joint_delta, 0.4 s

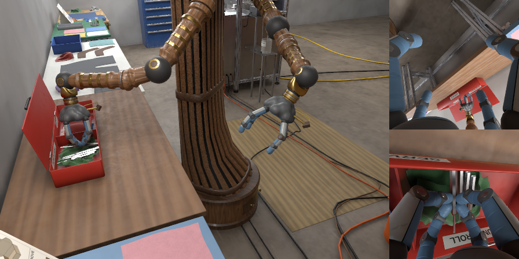R joints 100 49 74 68 -31 -96 -83, -343 -780 897, 22 -20 -95, 14 -96 24, 13, tips 0 -17 174, 16 2 175, 3 15 174, -16 -4 175. L joints -49 60 -34 27 65 -75 -170, 406 -547 990, -44 -39 -81, 69 -72 -2, 160, tips 0 89 179, 90 0 179, 0 -90 179, -90 0 179. Torso joints 530. Base. Camera 643 -1505 1599, -41 76 -51, 89 46 -3

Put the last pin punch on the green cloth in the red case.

R509498503484507509500488t500503498i492498495m497492496r508503495 L500500500500500500500499t500500500i501500499m500501500r500500499 B500500500
